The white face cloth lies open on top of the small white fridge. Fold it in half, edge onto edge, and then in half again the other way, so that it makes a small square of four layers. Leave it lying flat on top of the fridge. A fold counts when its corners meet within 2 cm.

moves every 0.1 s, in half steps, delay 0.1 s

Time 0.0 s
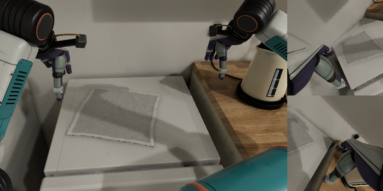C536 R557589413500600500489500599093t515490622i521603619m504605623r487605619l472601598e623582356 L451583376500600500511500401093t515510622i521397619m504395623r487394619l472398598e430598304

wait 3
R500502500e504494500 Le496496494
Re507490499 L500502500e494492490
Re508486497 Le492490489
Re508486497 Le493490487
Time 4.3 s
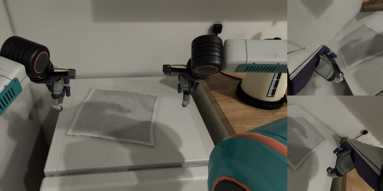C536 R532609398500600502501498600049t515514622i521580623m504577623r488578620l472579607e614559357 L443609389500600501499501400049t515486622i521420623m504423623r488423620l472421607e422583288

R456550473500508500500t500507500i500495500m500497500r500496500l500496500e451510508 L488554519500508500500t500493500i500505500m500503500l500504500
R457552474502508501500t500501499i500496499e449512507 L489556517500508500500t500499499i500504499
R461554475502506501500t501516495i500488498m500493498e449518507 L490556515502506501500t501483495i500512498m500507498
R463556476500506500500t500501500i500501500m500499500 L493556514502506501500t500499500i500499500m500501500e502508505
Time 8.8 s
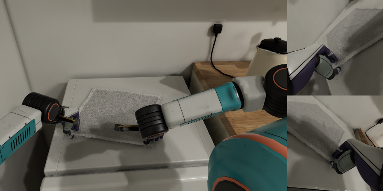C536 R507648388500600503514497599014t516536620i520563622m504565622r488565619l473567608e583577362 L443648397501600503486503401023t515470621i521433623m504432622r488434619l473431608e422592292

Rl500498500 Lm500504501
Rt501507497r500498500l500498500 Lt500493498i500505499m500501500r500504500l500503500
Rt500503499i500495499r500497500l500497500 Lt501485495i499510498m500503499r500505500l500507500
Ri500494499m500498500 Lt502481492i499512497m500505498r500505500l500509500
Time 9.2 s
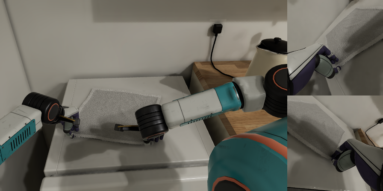C536 R507648388500600503514497599000t517546617i521559622m504561621r488561620l472563608e583577362 L443648397501600503486503401016t515467622i521437623m504436623r488437620l473431608e422592292

Rt501508497i500491498m500497500l500498500 Lt502484493i499510497
Rt501510496i499490497m500496499r500498500l500498500 Lt502488495i500509497m500505499r500503500l500505500
Rt501511495i499490497m500495499r500497500l500497500 Li500510497
Rt501512495i499489497m500495499
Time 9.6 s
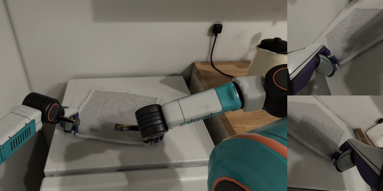C536 R507648388500600503514497599000t517546618i521558622m504559621r488558620l472560608e583577362 L443648397501600503486503401000t516455618i520442622m504440621r488442620l472440608e422592292

Lt501490495r500501500
Rr500499500l500498500 Lt501488495i499512496m500504499r500503500l500502500
R501494498t502512494i500488496m500495498r500498500 L500494500
R501486498t502513494 L500484500l500502500
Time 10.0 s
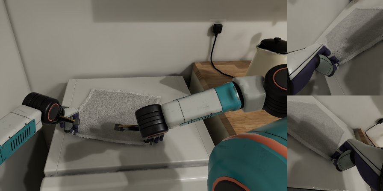C536 R507648388500600503514497599000t516547618i521558622m504558622r488555620l472557608e583577362 L443648397501600503486503401000t516455618i521442622m504442621r488444620l472442608e422592292

R500476500 L500474500i500513496
R500466500 L501466498
R500464500 L501464498
R501470498 L501470498t502487494i499513496m500504499r500501500l500501500e499488497
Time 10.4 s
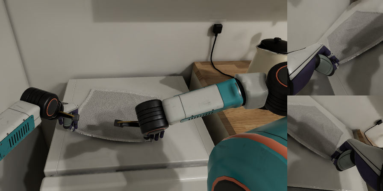C536 R507643388500600503514497599000t516547618i522558622m504558622r488554620l472556607e584575362 L443643397501600503486503401000t516454618i521442622m504442621r488446620l472444607e422591292

R500484500 L500482500i499513496l500502500e500488500
R500494500 Lm500504499r500501500
Lr500501500
Lt502486493m501505498r500501500
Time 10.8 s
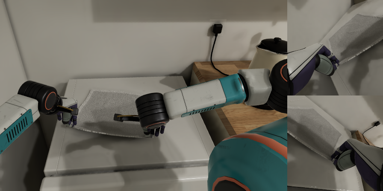C536 R507639388500600503514497599000t516547618i522558622m504558622r488554620l472556607e584573361 L443639397501600503486503401000t516454619i521444621m504443622r488447620l472446607e422590292

Lt502486493i499511496r500502500l500501500
hold
Lm500505498
hold
R503498499 L501498498
R513486497500498500500 L511486492500498500500
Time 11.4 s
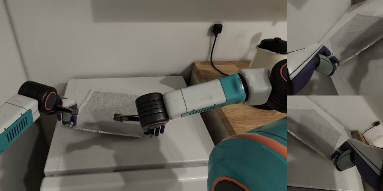C536 R507639387500600503514497599000t516547618i522558622m504558622r488554620l472556607e584573361 L443639397501600503486503401000t515454619i521446621m504443622r488449620l472447607e422590292

R526468498500494500500 L523468485499494502500
R544452498498490499500 L542450475499490502500
R559442499497486501500 L557438468497486501500
R568438503497484501500 L563436465497484501500
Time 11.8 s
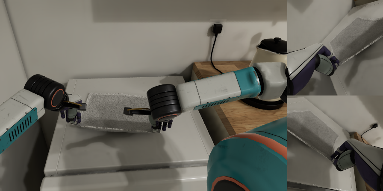C536 R514631387500600502508498600000t516547618i522558622m504558622r488554620l472556607e592569362 L450631393500600502492502400000t515454619i521446621m504443622r488449620l472447607e422588290

R569440506496482500500 L567440467496482500500
R567442510496482498500e584476485 L568444468496482498500
R562446514496482498500e577478481 L566446469496482498500
R557448516496482500500e570488482 L561448473496482500500
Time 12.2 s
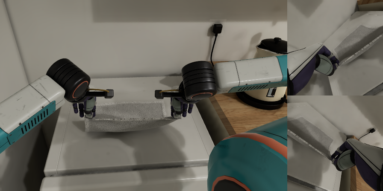C536 R529618389500600500494500600000t517547618i522558622m504557622r488554620l472556607e612563360 L465618386500600500506500400000t515454619i521446621m504443622r488449620l472447607e423584291

R551454519497482501500e563494483 L556454479496482500500
R532476525498488499500 L535474498
R509500530496496498500 L511500517498496499500
R497526537 L496528534496498498500
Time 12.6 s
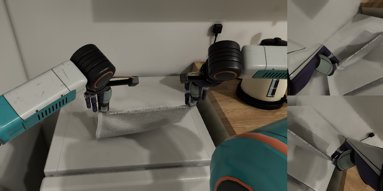C536 R538611394500600498483502599000t517547618i522558622m504557622r488554620l472556607e624562356 L475610383500600498516498401000t515454619i521446621m504443622r488449620l472447607e425577296

R494544542498500499500 L491544543496500500500e510502528
R492552546497500501500 L492550546497500501500e510504528
R491554547497500501500 L492554546498500499500e511510531
R492550546498500499500 L492552546498500499500e514510534
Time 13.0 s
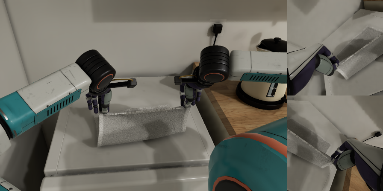C536 R537621404501600495483505598000t517547618i522558622m504557622r488554620l472556607e622568359 L473620393501600495517495402000t515454619i521446621m504443622r488449620l472447607e428578302

R494544542498500499500 L493544544498500499500
R496530534 L493530535
R496522525500500500500 L494522524500500500500
R497510514 L498510512
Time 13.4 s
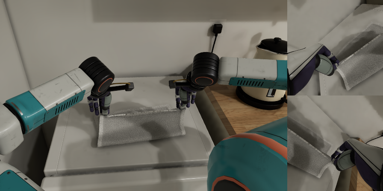C536 R535629412501600494483507598000t517547618i522558622m504557622r488554620l472556607e618574362 L471629401501600493517493402000t515454618i521446621m504443622r488449620l472447607e430580309

hold
R501498498 L500498500
hold
hold
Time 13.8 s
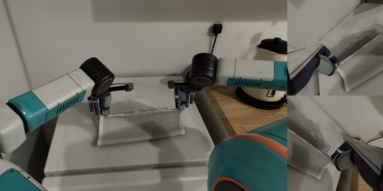C536 R535630413501600494483507598000t517547618i522558622m504557622r488554620l472556607e617575363 L471630403501600493517493402000t515454618i521446621m504443622r488449620l472447607e431580311

hold
R494504517497498501500 L495504511498498499500
R483510536497496501500 L486512527498496499500
R477520549496496498500e457516509 L480522539496494500500
R476524555496494498500e450522510 L476526542496494500500
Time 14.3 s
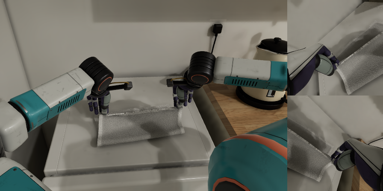C536 R533632418501600492482508598000t517547618i522558622m504557622r488554620l472556607e614577364 L470632405502600493518492402000t515454618i521446621m504443622r488449620l472447607e432581313

R475526557497494501500e448526509 L479528541497494501500
R477532553497494501500 L483530538498494499500
R482534545498494499500 L484532530496494498500
R487530534498494499500 L488528523498494499500
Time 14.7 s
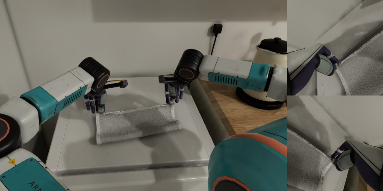C536 R528638430502599489477511597000t517547618i522558622m504557622r488554620l472556607e602583366 L465638415502599489523489403000t515454618i521446621m504443622r488449620l472447607e436583320

R492524520498494499500 L494522515497494501500
R496518512498496499500t501512494m501496499 L496516507497496501500t503486494
Rt500504498i499494499m501500500r500504500l500504500 Lt502494497i499505498m500500499r499495500l500496501
R500498500t499489502i499505501m500509501r500511500l500510501 L500498500t500510501i500492501m500492500r500488500l499489501
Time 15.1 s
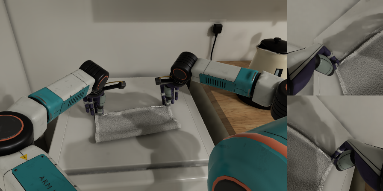C536 R526644435504599487474514595000t517547618i522558622m504557622r488554620l472556607e595588366 L463644418503599487526486405000t515453619i521446621m504443622r488449620l472447607e439585324

R500494500t498478503i500512501m500514501r500515500l499514501 L500492500t500522503i500484502m500486501r500478501l500482501
R500492500t498477504i500514501m500513501r500510499l500512500 L500490500t500523504i500485502m500487501r501485500
R499488497t499485502i500509500m500507500r500509500l501507500 L501488498t500515502i500490501r500491499l501491500
R501486498r500505500l501505500 L501486498l501495500
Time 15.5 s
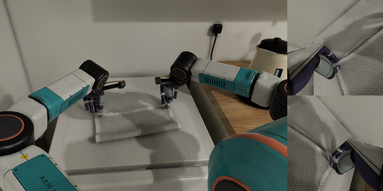C536 R526643436504599487474514595024t515530621i521568623m504569623r488567619l471569608e595588366 L463643419503599487526487405024t515471621i521432623m504431623r488430620l472431608e439585324

hold
R500496500
hold
hold
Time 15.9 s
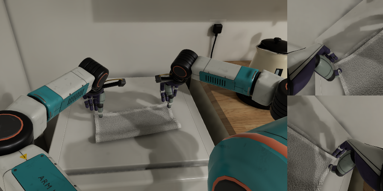C536 R526642435504599487474514595033t515523622i521571623m504572623r488572619l472574608e595587366 L463642419503599487526487405033t515476622i521428623m504428623r487428619l472426608e439585323

R499480488502488501500 L501496498503510499500t500502500i500498500m500499500r500498500l500499500
R497464476503476499500 L501492498503522499500t500504500i500496500m500496500r500495500l500496499
R488456462503468499500 L501488498505530498500t500504500i500496500e490498488
R476458450503466499500 L501488498507534499500
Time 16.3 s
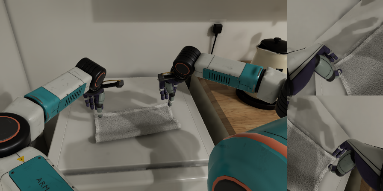C536 R525636432506599489462512592033t515523622i521571623m504572623r488572619l472574608e598586366 L463641418502599488515488402038t515479622i521426623m504426623r487425619l472424607e438585322

R468464443504464500500e517476498 L499488497507534499500
R464472443504464500500 L499490497507534499500
R460480441503466499500 L500488500507536499500
R458486442503466499500 L500490500505536498500
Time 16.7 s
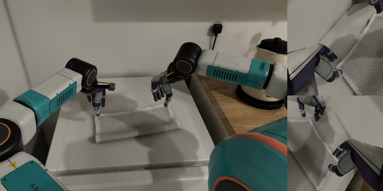C536 R518629420508599494439510578033t515523622i521571623m504572623r488572619l472574608e602581365 L463638418500600494489494401041t515480622i521424623m504424623r487423619l472422607e436586319

R455490443503464499500 L500488500505534498500
R453492442503464499500 L500488500507534499500
R452496444503466499500 L498488499507534499500
R450498445504466500500e478500500 L498490499505536498500
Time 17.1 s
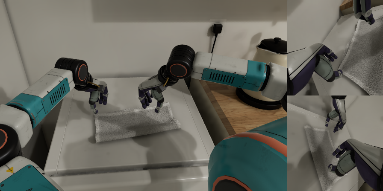C536 R508627407510599500420508559033t515523622i521571623m504572623r488572619l472574608e601581365 L463636419500600498462498407041t515480622i521424623m504424623r487423619l472422607e435588319

R448500448504464500500e469500500 L498490499505536498500
R447502450503464499500e467508499 L500490500507534499500
R445504454503466499500e461510498 L500488500507534499500
R444508456503466499500e454510497 L499490502505536498500
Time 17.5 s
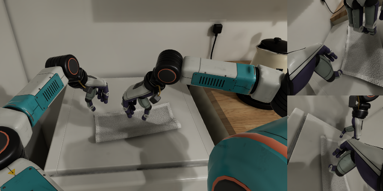C536 R496628396510599505407508535033t515523622i521571623m504572623r488572619l472574608e594582365 L463634419501600503439503421041t515481622i521424623m504424623r487423619l472422607e435591320

R441510461504464500500 L499492506505536498500
R438512468504464500500 L499496506507534499500
R434514480504466500500 L500500504507534499500
R433516490504466500500 L496506503507534499500
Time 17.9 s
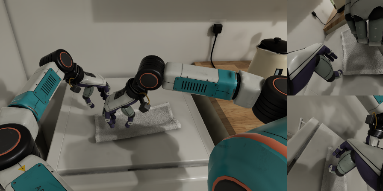C536 R482630389509599511401508509033t515523622i521571623m504572623r488572619l472574608e583585364 L463632420504600507420508440041t515481622i521424623m504424623r487423619l472422607e439593324

R442516508503464499500 L497508501507534499500
R453514521504466500500 L500508500505534498500
R468512524504468500500 L500506500504532500500
R480508521504472500500 L500502500504526500500
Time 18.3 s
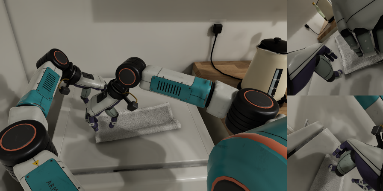C536 R470634391505599515402508483033t515523622i521571623m504572623r488572619l472574608e566591359 L462634421508599511407511464041t515481622i521424623m504424623r487423619l472422607e444596330

R492504512504484500500 L501500498503516499500
hold
hold
hold
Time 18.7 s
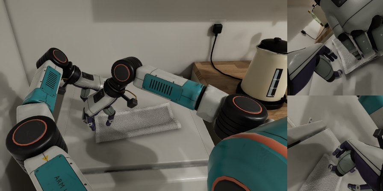C536 R468635393504598518404509473033t515523622i521571623m504572623r488572619l472574608e558593355 L463635421509599512404512474041t515481622i521424623m504424623r487423619l472422607e448597334

R496518500 L496518491e488502489
R490536497 L491538482
R488544496 L489546481
R491544495 L492544485
